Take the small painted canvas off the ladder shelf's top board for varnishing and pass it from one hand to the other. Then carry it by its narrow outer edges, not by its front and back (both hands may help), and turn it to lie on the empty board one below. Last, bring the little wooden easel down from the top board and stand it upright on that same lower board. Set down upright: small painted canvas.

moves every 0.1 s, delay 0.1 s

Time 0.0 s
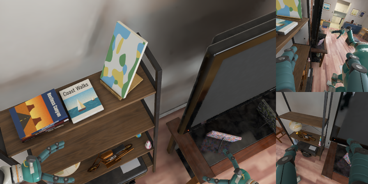C562 R584790316437547562566492574126t500425646i512574647m488574647e635818232 L433747308588534534541485410126t500575645i512426647m488426647e365796265

hold
R500496500e501495498 L500496499
R500487499501500500500e502485494 L500487497501500500500e503491504
R500477498502500500500e502475492 L500478496502500500500e506484506
R500472498e502470492 L500473496e506478503
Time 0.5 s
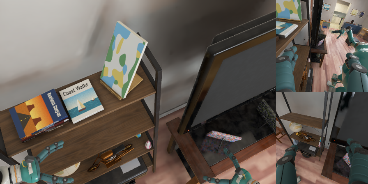C562 R584784316437546562566490574126t500425646i512574647m488574647e636812230 L433741306588533534540486410126t500575645i512426647m488426647e366792267

R500472498501500500500e502468493 L500472497501500500500e505475500
R500477499e501471493 L500477499e504478497
R500483501499500500500e501474493 L500483502e505482495
R500491502498500500500e499477493 L500490505498500500500e506486493
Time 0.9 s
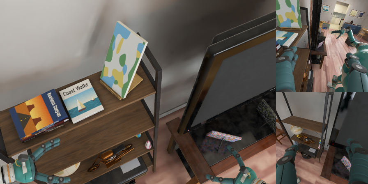C562 R584773315437546563566490574126t500425646i512574647m488574647e636798228 L433730306588533534540487409126t500575645i512426647m488426647e368781266

R500501503498500500500e499486493 L500500507497500500500e505494494
R500506503498500500500 L500506506e502500498
Le500502501
hold
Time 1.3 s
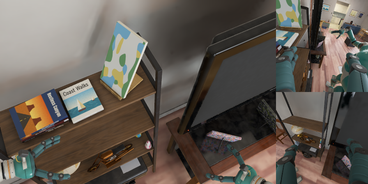C562 R584774317437548561566492574126t500425646i512574647m488574647e636795226 L433731308588534533540484410126t500575645i512426647m488426647e369781264

hold
hold
hold
L500499500
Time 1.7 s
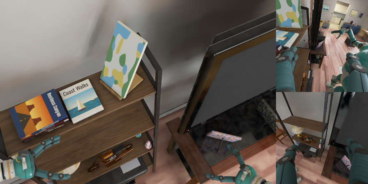C562 R584774316437547561566492574126t500425646i512574647m488574647e636795226 L433731308588534533540485410126t500575645i512426647m488426647e369780264

hold
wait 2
R497497502500500501500t500502500i500498500m500498500
R494493505500500502500t500511500i500489500m500489500
R489488510501501503500t500512500i500488500m500488500
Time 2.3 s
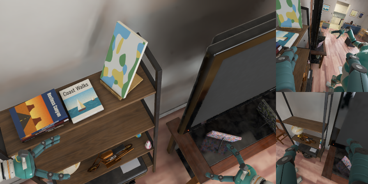C562 R582772317436547561566493574123t500429646i512569647m488569647e636794227 L433730308588534534540485410126t500575645i512426647m488426647e369780264

R484482514502501505500t500510499i500489499m500489499
R479477518502500507500t500507499i500490499m500490499
R475473522502501508500t500506500i500489500m500489500
R472470525502501509500t500506500i500488500m500488500
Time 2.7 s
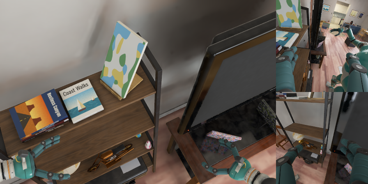C562 R573763325433539563568497574096t500441645i512554646m488554646e637788236 L433730308588534534540485410126t500575645i512426647m488426647e369780264

R471469525503501510500t500506500i500488500m500488500
R471469525503501510500t500508500i500488500m500488500
R471469525503501510500t500508500i500488500m500488500
R471469526503501510500t500509500i500489500m500489500
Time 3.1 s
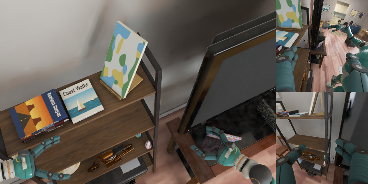C562 R560749336429527565569505573073t500450646i512540647m488540647e635779250 L433730308588534534540485410126t500575645i512426647m488426647e369780264

R471469526503501510500t500509500i500495500m500495500
R471468526502501509500t500509500i500496500m500496500
R471469525502501509500t500510500
R472469526502501510500t500503500i500496500m500496500
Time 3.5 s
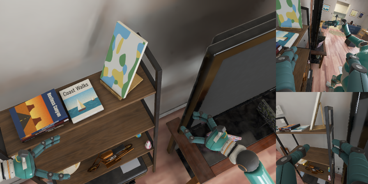C562 R547735348427515567568513572056t500461646i512534647m488534647e628774266 L433730308588534534540485410126t500575645i512426647m488426647e369780264

R473469527501502510500t500514498i500487498m500487498
R474468527500502510500t500502500i500499500m500499500
R475468528499501509500t500514497i500492498m500492498
R475468529498501509500t500498501i500506501m500506501
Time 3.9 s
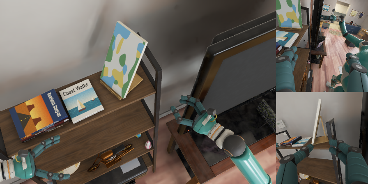C562 R535720360427505568567523571041t500470645i512527646m488527646e617769282 L433730308588534534540485410126t500575645i512426647m488426647e369780264

R475468528498502510500
R475469528499502510500i500506501m500506501
R475468528499502509500
R476469528498502509500t500499500
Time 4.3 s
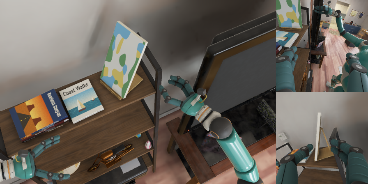C562 R525708371428497569564533569047t500467646i512531647m488531647e606764292 L433730308588534534540485410126t500575645i512426647m488426647e369780264

R477470526498502509500
R481475522499502508500
R485480518499502506500
R490486513499501504500
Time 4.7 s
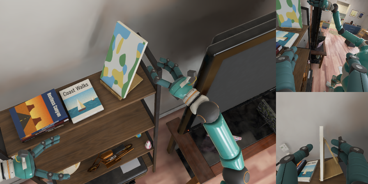C562 R515695383430490571561544566048t500467646i512532647m488532647e588755301 L433730308588534534540485410126t500575645i512426647m488426647e369780264

R494492507
R497497503500500501500
hold
hold
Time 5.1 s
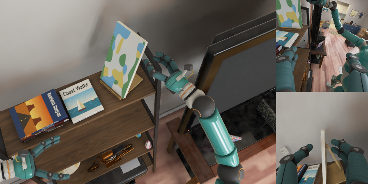C562 R513693384430489571560545566048t500467646i512532647m488532647e585753302 L433730308588534534540485410126t500575645i512426647m488426647e369780264

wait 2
R501499500
hold
R501499500
R501500500
hold
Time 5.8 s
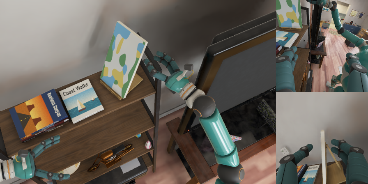C562 R514692384431489571560545566048t500467646i512532647m488532647e585753302 L433730308588534534540485410126t500575645i512426647m488426647e369780264

hold
R498500502t500503500i500498500m500498500
R495500505t500514497i500490498m500490498
R491499510500501501500t500504499i500497499m500497499
R488498514t500514496i500488498m500488498
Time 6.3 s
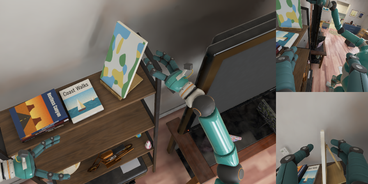C562 R512692386431489571560545566036t500474644i512527646m488527646e583752303 L433730308588534534540485410126t500575645i512426647m488426647e369780264

R485498518t500496501i500502501m500502501
R484497519t500500501i500499501m500499501
R485498517t500499502i500501501m500501501
R487499514t500510498i500492499m500492499
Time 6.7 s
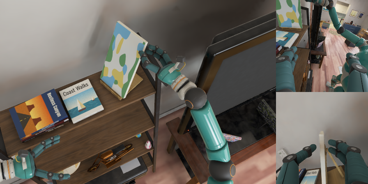C562 R506691394431489572560546565033t500475645i512525646m488525646e573748304 L433730308588534534540485410126t500575645i512426647m488426647e369780264

R491499509t500504500i500496500m500496500
R495499505t500503501i500496501m500496501
Rt500501502i500497501m500497501
R500500501t500503501i500496500m500496500
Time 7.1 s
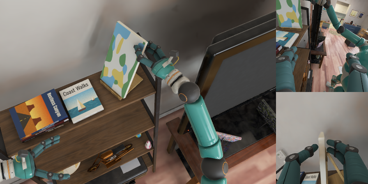C562 R502691397431489572560546565022t500481645i512520647m488520647e569746305 L433730308588534534540485410126t500575645i512426647m488426647e369780264

Rt500505500i500494500m500494500
Rt500505500i500495500m500495500
Rt500505500i500495500m500495500
Rt500500499i500494500m500494500
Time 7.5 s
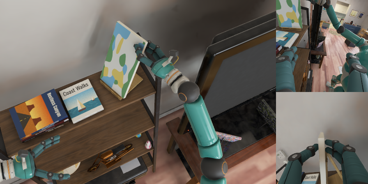C562 R502691397431489572561546565012t500485646i512514647m488514647e568746305 L433730308588534534540485410126t500575645i512426647m488426647e369780264

Rt500511495i500491497m500491497
Rt500523488i500483492m500483492
Rt500532481i500478488m500478488
hold
Ri500477488m500477488
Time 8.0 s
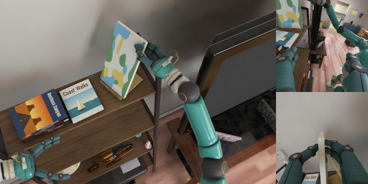C562 R502691397431489572561546565008t500487645i512512646m488512646e568746305 L433730308588534534540485410126t500575645i512426647m488426647e369780264

Rt500530483
R499499500 L501501500
R499497500 L503503500500499500500
R500494498 L506506499501499499500
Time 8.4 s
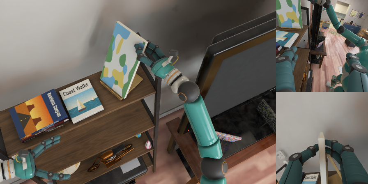C562 R502691398431489572561546565008t500487645i512512646m488512646e568745305 L434731308588534534541485410126t500575645i512426647m488426647e369781264

R501490495 L509510499502499499500
R502488490 L513514499503498498500
R504488482 L517517498504497497500
R507492473499499500500 L520519499504497497500
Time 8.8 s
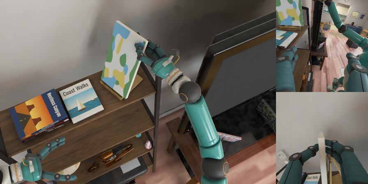C562 R503686393431489572561546565008t500487645i512512646m488512646e571744304 L439737307588529538543488411126t500575645i512426647m488426647e371789263

R510495464e531506494 L521519500504498498500
R513497457500499500500e537509492 L521520503504498498500
R514500452e536510490 L521518506503497498500
R513504452499499499500e534511489 L521517508502497498500
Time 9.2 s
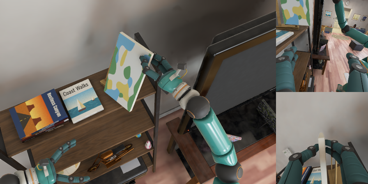C562 R508685375431490571560546565008t500487645i512512646m488513646e585748301 L448745309587524543547491412126t500575645i512426647m488426647e374798262

R512503451500498499500e531508488 L521515511502497499500
R509513457500499499500 L521515513501497500500
R505518461500500498500 L522511514500496500500
R501527468500501497500 L522509514499495500500
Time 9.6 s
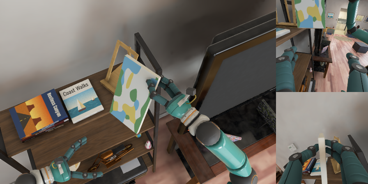C562 R512690355430491571561544566008t500487645i512512646m488513646e598752296 L458751315585523548551492414126t500575645i512426647m488426647e377801264

R496536473501501497500 L523507513499495501500
R493543478501502497500 L524505513498495502500
R492546480501503496500e511523494 L525503514498494503500e507484522
R491546481501503496500e503528498 L525500513497494503500e510483525
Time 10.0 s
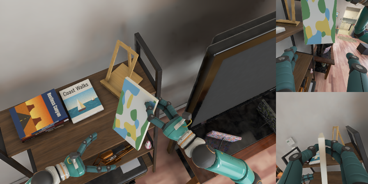C562 R510708345432494573566539564008t500487645i512512646m488512646e604762293 L468753321580526554558491419126t500575645i512426647m488426647e379796271

R490546482501502496500e489543504 L525499512497494502500e511481525
R492540484500502497500e484544505 L522500511497494502500e511483522
R493535487500502497500e484539503 L518500510498495502500
R495524490501502498500e486529501 L513499507499497502500
